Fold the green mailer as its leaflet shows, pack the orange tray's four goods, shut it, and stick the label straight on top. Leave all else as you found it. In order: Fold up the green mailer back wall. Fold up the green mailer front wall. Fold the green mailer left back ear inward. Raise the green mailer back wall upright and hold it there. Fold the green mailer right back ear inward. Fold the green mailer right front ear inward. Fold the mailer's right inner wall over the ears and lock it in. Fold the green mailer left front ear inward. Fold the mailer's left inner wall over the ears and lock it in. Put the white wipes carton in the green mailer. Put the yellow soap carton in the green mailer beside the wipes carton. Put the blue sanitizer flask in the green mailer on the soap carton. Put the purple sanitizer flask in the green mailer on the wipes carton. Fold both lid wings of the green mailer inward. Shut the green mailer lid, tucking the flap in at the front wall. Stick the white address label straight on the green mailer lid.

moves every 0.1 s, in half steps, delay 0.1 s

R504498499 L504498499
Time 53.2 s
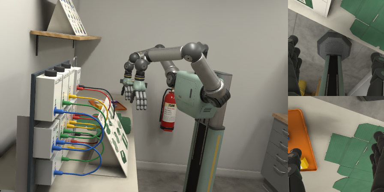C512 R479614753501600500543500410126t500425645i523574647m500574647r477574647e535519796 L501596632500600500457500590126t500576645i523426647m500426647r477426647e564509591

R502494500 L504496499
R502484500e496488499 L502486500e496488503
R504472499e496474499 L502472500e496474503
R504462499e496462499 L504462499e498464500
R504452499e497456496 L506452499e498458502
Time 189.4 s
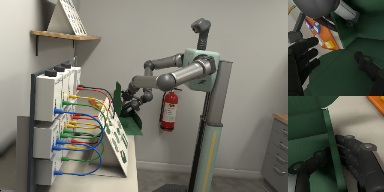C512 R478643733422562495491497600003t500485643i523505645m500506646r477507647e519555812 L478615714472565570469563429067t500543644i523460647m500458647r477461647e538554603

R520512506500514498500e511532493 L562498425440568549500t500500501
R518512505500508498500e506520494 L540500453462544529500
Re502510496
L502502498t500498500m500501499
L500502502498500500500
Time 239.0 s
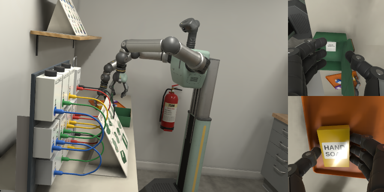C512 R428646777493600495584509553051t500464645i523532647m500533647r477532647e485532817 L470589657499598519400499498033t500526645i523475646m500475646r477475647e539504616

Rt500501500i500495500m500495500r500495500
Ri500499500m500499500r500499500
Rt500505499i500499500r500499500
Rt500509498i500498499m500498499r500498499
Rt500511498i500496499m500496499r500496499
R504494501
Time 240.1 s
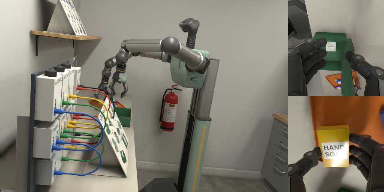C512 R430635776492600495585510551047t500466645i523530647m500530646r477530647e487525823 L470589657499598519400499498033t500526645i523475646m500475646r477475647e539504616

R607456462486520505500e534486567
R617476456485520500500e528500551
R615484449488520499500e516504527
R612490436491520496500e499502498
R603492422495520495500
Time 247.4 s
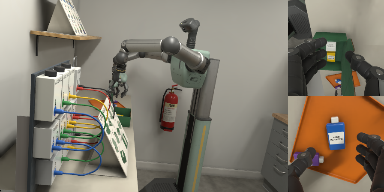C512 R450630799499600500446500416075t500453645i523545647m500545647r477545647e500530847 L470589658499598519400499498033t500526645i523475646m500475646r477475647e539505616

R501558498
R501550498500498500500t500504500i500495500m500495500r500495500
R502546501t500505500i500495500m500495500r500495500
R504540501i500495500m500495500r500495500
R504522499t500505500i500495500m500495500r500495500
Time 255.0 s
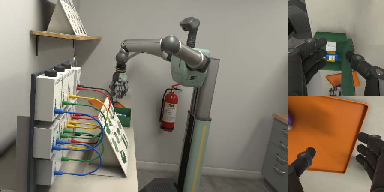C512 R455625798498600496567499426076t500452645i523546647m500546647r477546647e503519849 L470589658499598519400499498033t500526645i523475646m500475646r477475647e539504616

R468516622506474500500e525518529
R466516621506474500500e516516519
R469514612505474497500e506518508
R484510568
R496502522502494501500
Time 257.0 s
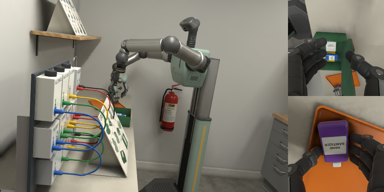C512 R446647826500600500576500435051t500465645i523533647m500533647r477533647e503531850 L470589657499598519400499498033t500526645i523475646m500475646r477475647e539504616

Rt500505500i500495500m500495500r500494500
Rt500506500i500495500m500495500r500494500
Rt500501500i500495500m500494500r500499500
Rt500503499i500499499m500499499r500498499
Rt500507498i500498499m500498499r500497499
Rt500511497i500497499m500497499r500495499
Ri500496499m500496499
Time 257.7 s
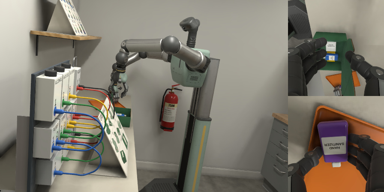C512 R446647827500600500576500435043t500468645i523528646m500528647r477528647e503531850 L470589658499598519400499498033t500526645i523475646m500475646r477475647e539504616

Rm500495499
Ri500495499
hold
R505498497
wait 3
R502466499
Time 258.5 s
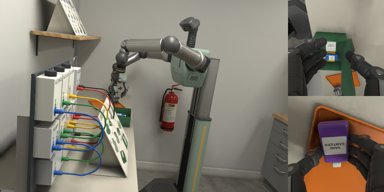C512 R446647826500600500576500435042t500469645i523528646m500528647r477528647e503531850 L470589658499598519400499498033t500526645i523475646m500475646r477475647e539504616

R503434495
R512412476497494503500e518460519 Le495500505
R524406455495486505500
R536424425494482509500
R545456400491480510500
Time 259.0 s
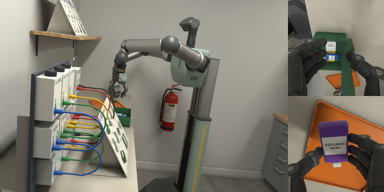C512 R449628819496600498580501440042t500469645i523528646m500528647r477528647e510523857 L470589658499598519400499498033t500526645i523475646m500475646r477475647e539503616

R548474388492480508500
R548482387495480505500e478494480
R548488387496482501500e462486463
R547490384496482499500
R549492385499482498500
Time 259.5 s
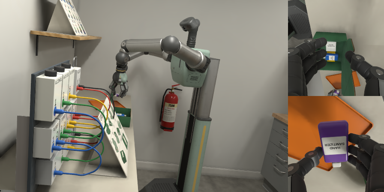C512 R461622792492599491589503454042t500469645i523528646m500528647r477528647e507521854 L470589658499598519400499498033t500526645i523475646m500475646r477475647e539503616

R548494387501482498500
R546494386501482498500
R545494384501482496500e440490404
R541494384503482497500e443490392
R535492383502482499500e451494388
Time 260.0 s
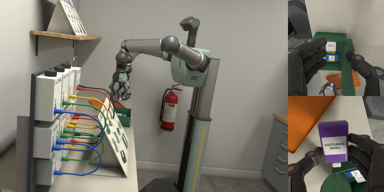C512 R474621758496600491596501472042t500469645i523528646m500528647r477528647e489519828 L470589657499598519400499498033t500526645i523475646m500475646r477475647e539504616

R531496380502482499500e457498379
R523498380502482499500e466500375
R515500378502482499500
R507500378504482499500
R498504380506484502500
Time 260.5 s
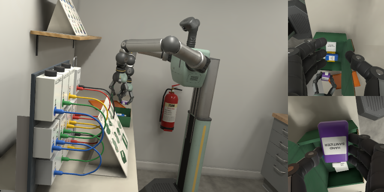C512 R481621724499600494599500489042t500469645i523528646m500528647r477528647e481519793 L470589657499598519400499498033t500526645i523475646m500475646r477475647e539504616

R490508380508484502500
R486510381506482500500
R486510389504484499500e534508368
R491504432502490501500
R497498479
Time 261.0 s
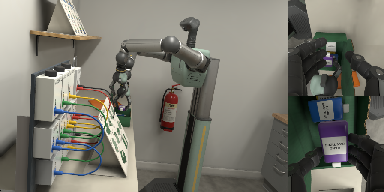C512 R478624692501600500600499504042t500469645i523528646m500528647r477528647e487521759 L470589657499598519400499498033t500526645i523475646m500475646r477475647e539503616

hold
hold
hold
hold
R501498502
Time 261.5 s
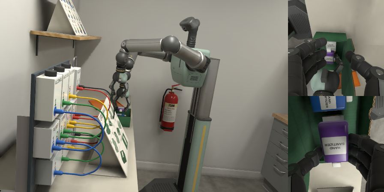C512 R477624692500600500600500504042t500469645i523528646m500528647r477528647e487521760 L470589658499598519400499498033t500526645i523475646m500475646r477475647e539503616

R499498504
hold
hold
hold
hold
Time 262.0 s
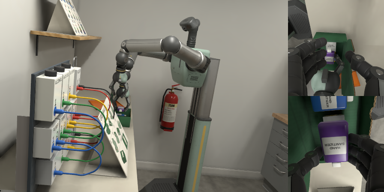C512 R477624692500600500600500504042t500469645i523528646m500528647r477528647e487521760 L470589657499598519400499498033t500526645i523475646m500475646r477475647e539503616

R501522502502500501500
R498546501
R498562501
R499568504
R501554504
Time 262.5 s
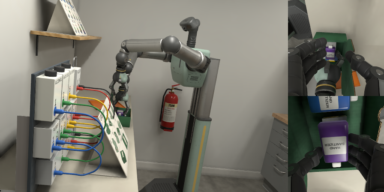C512 R477635692500600501600500504042t500469645i523528646m500528647r477528647e488530757 L470589657499598519400499498033t500526645i523475646m500475646r477475647e539503616

R501538504
R501516502
hold
hold
hold
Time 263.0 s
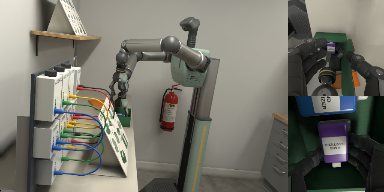C512 R476642692500600500600500504042t500469645i523528646m500528647r477528647e488533756 L470589657499598519400499498033t500526645i523475646m500475646r477475647e539503616

hold
hold
R503496505
hold
Rr500494498
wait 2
Rt500504500i500498500m500497500r500497500 L493490504501498502500
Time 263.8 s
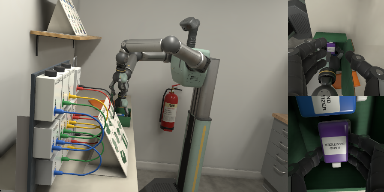C512 R476642692500600500600500504042t500469645i523528646m500528647r477528646e488533756 L470589657499598519400499498033t500526645i523475646m500475646r477475647e539503616

R501496502t500501500i500499500m500500501r500500501 L486482507501494504500
Rt500499500i500501500m500501500r500501500 L482478506501494504500
R501494502 L482476506501494504500
R503494503t500499500i500501500m500501500r500501500 L482478506503492505500
R503488503t500499500i500502500m500502500r500502500 L484478506502492507500
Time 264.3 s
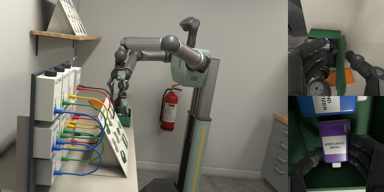C512 R476641692500600500600500504045t500467645i523530647m500529647r477529647e488533756 L465585658494598520400496493033t500526645i523475646m500475646r477475647e538502617

R501454502t500496500i500504500m500504500r500504500 L484478506500494506500
R503414503t500497500r500503500 L482478506501494504500
R506388510494498500500t500498500r500503500 L481478508501494502500
R511380520490496499500e482428559 L483478508500494500500
R518384542485494500500i500501500e482428586 L483478508499494498500e483482526
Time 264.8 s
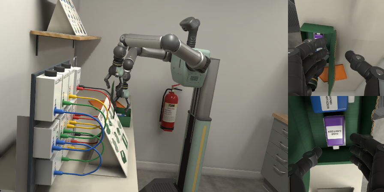C512 R477622693500600498600501505051t500464645i523533647m500533647r477533647e486523762 L460579659489597521401492487033t500526645i523475646m500475646r477475647e538501618

R523392562484494500500 L481480508499494498500e481476534
R522396576485492500500 L481478508499492496500e478482536
R513398578490492499500 L481478508499492496500e476486537
R498402580492492500500 L482480506497494495500e474482543
R481410582494492500500e522444597 L482480504497494495500e478478546
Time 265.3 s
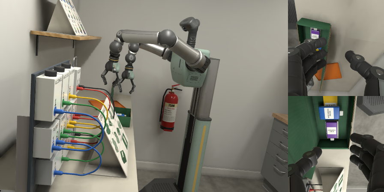C512 R480590713499599484599503512052t500464645i523534647m500533647r477534647e484502797 L454573660492598519402496480033t500526645i523475646m500475646r477475647e532494628

R462416583496492499500e533440589 L482478506499494496500
R445422583496490499500e533456581 L484478506499494496500
R428442578498490499500 L493488504
R412460576499492498500e520478536 L498496501
R404478568501492496500e514476510
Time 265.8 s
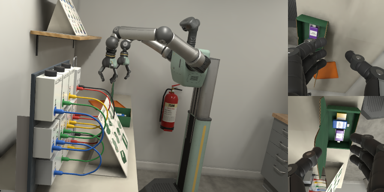C512 R463573735502598481598503521052t500464645i523534647m500533647r477534647e492491817 L450569661495598518403499476033t500526645i523475646m500475646r477475647e529491635

R404484560501492498500e504484491
R441492536
R482496512
R502498501502500501500
R506498500
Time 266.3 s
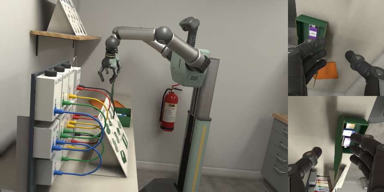C512 R449571743504598481597501524052t500464645i523534647m500533647r477534647e493489817 L450570661495598518403499476033t500526645i523475646m500475646r477475647e529491635

hold
hold
hold
R502500499 L502500501
R503500497 L502500501
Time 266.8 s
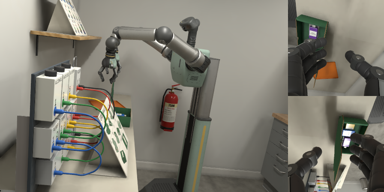C512 R449571743504598481597501524052t500464645i523534647m500533647r477534647e493489816 L450570661495598518403499476033t500526645i523475646m500475646r477475647e529491635

hold
hold
hold
B498502497
B491510491
R506498500 B480522481
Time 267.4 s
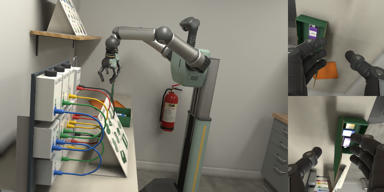C512 R449571743504598481597501524052t500464645i523534647m500533647r477534647e496489816 L450570662495598518403499477033t500526645i523475646m500475646r477475647e529492634

B471532473
B465539467
B463542464
B463543463
B466539466
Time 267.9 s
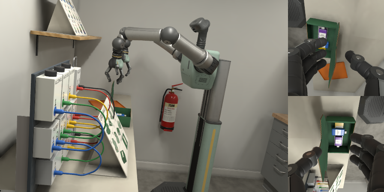C512 R471570745501598481599501514052t500464645i523534647m500533647r477534647e521489813 L462569663496598519401499487033t500526645i523475646m500475646r477475647e538491628

B472532472
B480523480
B490512490
hold
hold
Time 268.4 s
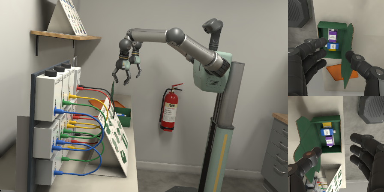C512 R488571744500598481600501504052t500464645i523534647m500533647r477534647e544489807 L472570663498598519400499496033t500526645i523475646m500475646r477475647e543492624

hold
hold
hold
hold
hold
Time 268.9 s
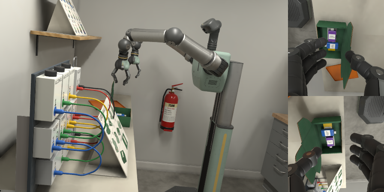C512 R487571745500598481600501505052t500464645i523534647m500533647r477534647e544489808 L471570665498598519400499496033t500526645i523475646m500475646r477475647e544491623

hold
hold
hold
R504502500 L504502500
R506514498e496520496 L506514498e496520506
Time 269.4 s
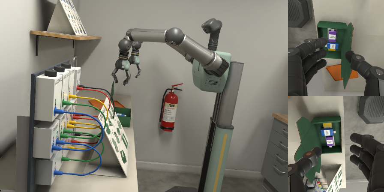C512 R487571745500598481600501505052t500464645i523534647m500533647r477534647e544489808 L471570665498598519400499496033t500526645i523475646m500475646r477475647e544492623

R504532498e496536494 L506532498e496538506
R502548500e494546494 L504548500e496550508
R500550500e494548496 L500550500e494550508
R502544500e494546496 L502544500e496546506
R504536500e496542496 L504536500e498542506
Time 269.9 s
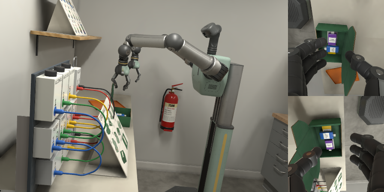C512 R487581745500598481600501505052t500464645i523534647m500533647r477534647e544498808 L472580664498598519400499496033t500526645i523475646m500475646r477475647e543501623

R504532500e498540494 L504532500e498540508
R504526498e498536492 L504526500e497538512
R504514498e498522492 L504514500e497524510
hold
hold
